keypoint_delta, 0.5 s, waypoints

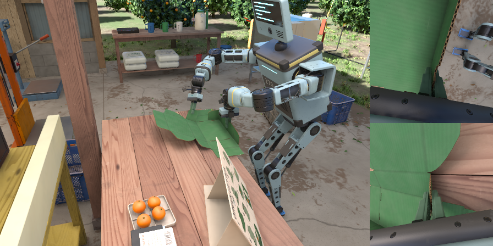R 50 767 1535, -20 84 -50, -51 34 79, 5. L 269 796 1407, 2 100 0, 97 -2 24, 3. Base. Camera 835, 0 48 87, 100 0 0

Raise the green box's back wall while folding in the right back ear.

R583528495437497529438482523 L498500500492501498501500499 B501500500
